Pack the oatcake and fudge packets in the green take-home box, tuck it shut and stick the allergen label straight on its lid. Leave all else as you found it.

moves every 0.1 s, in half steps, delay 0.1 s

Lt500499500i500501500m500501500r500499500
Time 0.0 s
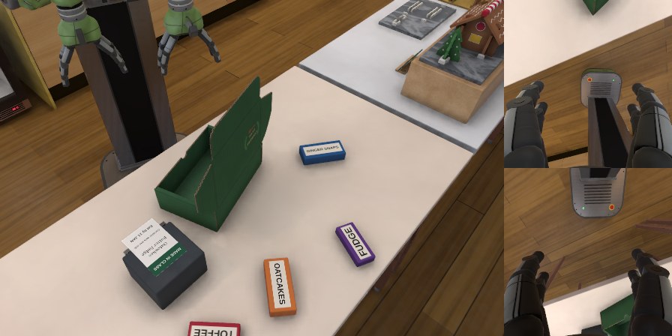C547 R399644469500600500592500540126t518426647i518574647m482574647r482426647e345609517 L459644482500600500408500460126t518574647i518426647m482426647r482574647e442609551

L509500499500494500500t500494500i500506500m500506500r500494500
L527502498500484500500t500488500i500512500m500512500r500488500
L550506494500470500500t500489500i500511500m500511500r500489500
R499498503 L574508492500454500500t500491500i500511500m500511500r500489500
L591508489500444500500t500494500i500510500m500510500r500490500
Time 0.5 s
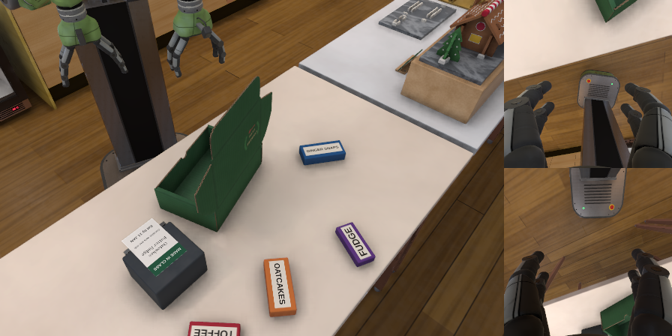C547 R399644469500600500592500540126t518426647i518574647m482574647r482426647e345609517 L467645480499600500416500446107t518562647i518438647m482438647r482562647e443610549

L601508487499440498500t500495500i500504500m500504500r500496500
R500500500 L606508487499436498500t500495500i500504500m500504500r500496500
L604510488501436497500t500501500i500507500m500507500r500493500
L603510486501436497500t500489501i500525499m500525499r500474499e548500456
L603508486499436498500t500499500i500501500m500501500r500499500e552492458
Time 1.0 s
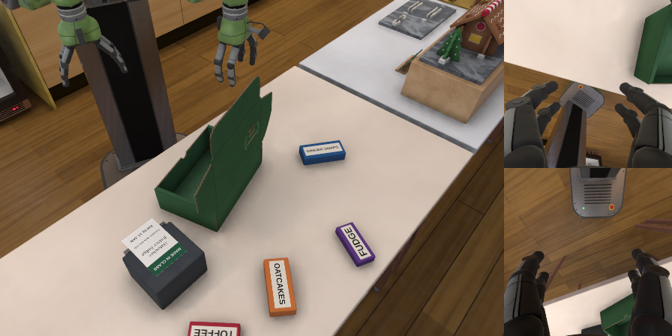C547 R399644469500600500592500540126t518426647i518574647m482574647r482426647e345609517 L494648477499600501459500409090t518555647i518450647m482450647r482550647e451613536

L604508488499436498500t500491500i500506500m500506500r500494500e556488461
L604510488498436497500t500503499i500488500m500488500r500512500e560488460
L600508488498438497500e558488464
L592508488498442497500
L576504491501452497500
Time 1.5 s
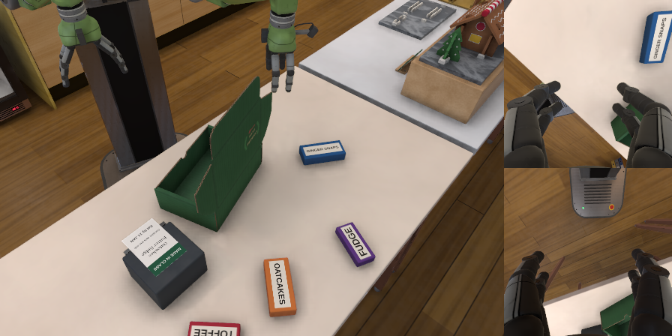C547 R399644469500600500592500540126t518426647i518574647m482574647r482426647e345609517 L522651473499600500516500401086t518552647i518449647m482449647r482550647e467609525

L554502494501466497500
L527500496498480497500
L509498499
hold
hold
